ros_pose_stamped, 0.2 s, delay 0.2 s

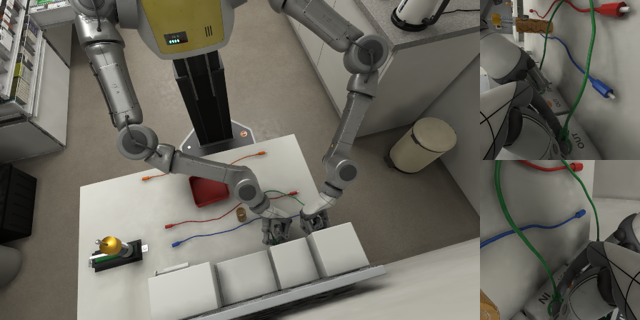R 761 105 928, 79 -21 -57, 1 94 -34, 1, tips 17 37 122, 20 59 124, 7 49 67, -11 46 60. L 768 244 929, 76 3 -65, 4 100 9, 1, tips 18 -37 122, 19 -60 124, 7 -48 68, -11 -47 60. Base. Camera 870 1 1811, -44 7 -90, 25 97 -5
right_pose: {position: {x: 0.7614, y: 0.1047, z: 0.9281}, orientation: {x: -0.072, y: 0.883, z: -0.156, w: 0.436}}
right_gripper: {position: 0.0010}
right_thumb: {thumb_x: 0.0175, thumb_y: 0.0369, thumb_z: 0.1216}
right_index: {index_x: 0.0205, index_y: 0.0590, index_z: 0.1236}
right_middle: {middle_x: 0.0072, middle_y: 0.0491, middle_z: 0.0673}
right_ring: {ring_x: -0.0107, ring_y: 0.0464, ring_z: 0.0601}
left_pose: {position: {x: 0.7676, y: 0.2441, z: 0.9287}, orientation: {x: 0.036, y: 0.909, z: 0.033, w: 0.414}}
left_gripper: {position: 0.0006}
left_thumb: {thumb_x: 0.0175, thumb_y: -0.0372, thumb_z: 0.1219}
left_index: {index_x: 0.0191, index_y: -0.0596, index_z: 0.1239}
left_middle: {middle_x: 0.0067, middle_y: -0.0483, middle_z: 0.0676}
left_ring: {ring_x: -0.0109, ring_y: -0.0470, ring_z: 0.0604}
base: {forward: 0.0000, left: 0.0000, turn_left: 0.000}

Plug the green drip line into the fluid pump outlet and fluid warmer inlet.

right_pose: {position: {x: 0.7633, y: 0.1051, z: 0.9271}, orientation: {x: -0.074, y: 0.883, z: -0.155, w: 0.436}}
right_gripper: {position: 0.0000}
right_thumb: {thumb_x: 0.0205, thumb_y: 0.0569, thumb_z: 0.1135}
right_index: {index_x: 0.0223, index_y: 0.0427, index_z: 0.1147}
right_middle: {middle_x: 0.0072, middle_y: 0.0492, middle_z: 0.0672}
right_ring: {ring_x: -0.0107, ring_y: 0.0464, ring_z: 0.0600}
left_pose: {position: {x: 0.7662, y: 0.2442, z: 0.9274}, orientation: {x: 0.036, y: 0.909, z: 0.033, w: 0.414}}
left_gripper: {position: 0.0031}
left_thumb: {thumb_x: 0.0174, thumb_y: -0.0356, thumb_z: 0.1218}
left_index: {index_x: 0.0220, index_y: -0.0620, index_z: 0.1238}
left_middle: {middle_x: 0.0067, middle_y: -0.0486, middle_z: 0.0685}
left_ring: {ring_x: -0.0109, ring_y: -0.0470, ring_z: 0.0605}
